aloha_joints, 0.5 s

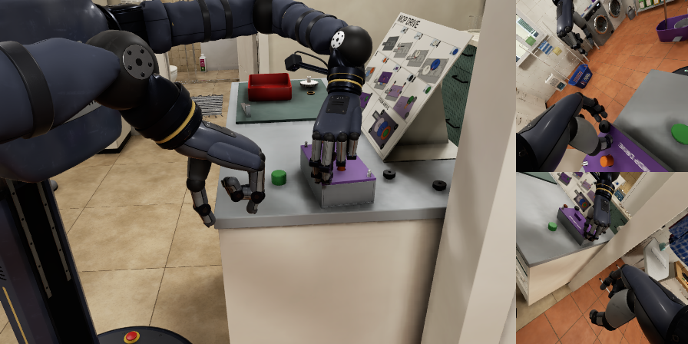R joints 101 54 -96 127 78 -56 32, 452 -106 1007, 0 0 -100, 69 72 0, 27, tips 15 17 124, 15 75 125, 6 43 74, -10 41 66, -21 39 59. L joints 94 47 -99 94 121 -59 -54, 521 144 951, 0 1 -100, 0 100 1, 32, tips 14 -23 125, 24 -71 125, 6 -70 125, -10 -40 66, -22 -39 60. Torso joints 671. Base. Camera 655 -511 1286, -34 83 -45, 93 35 -4
[1.636, 0.824, -1.736, 1.634, 2.116, -1.024, -0.945, 0.33, 0.014, -0.023, 0.125, 0.024, -0.071, 0.125, 0.006, -0.070, 0.125, -0.010, -0.040, 0.066, -0.022, -0.039, 0.060, 1.756, 0.947, -1.675, 2.213, 1.356, -0.973, 0.559, 0.28, 0.015, 0.017, 0.124, 0.015, 0.075, 0.125, 0.006, 0.043, 0.074, -0.010, 0.041, 0.066, -0.021, 0.039, 0.059, 0.671, 0.000, 0.000, 0.000]

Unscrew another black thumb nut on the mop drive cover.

[1.566, 0.689, -1.642, 1.412, 2.222, -1.356, -1.410, 0.33, 0.015, -0.023, 0.125, 0.024, -0.071, 0.125, 0.006, -0.070, 0.125, -0.010, -0.040, 0.066, -0.021, -0.039, 0.060, 1.755, 0.946, -1.676, 2.211, 1.357, -0.973, 0.558, 0.28, 0.015, 0.018, 0.124, 0.015, 0.075, 0.125, 0.006, 0.043, 0.073, -0.010, 0.041, 0.066, -0.021, 0.038, 0.059, 0.671, 0.000, 0.000, 0.000]
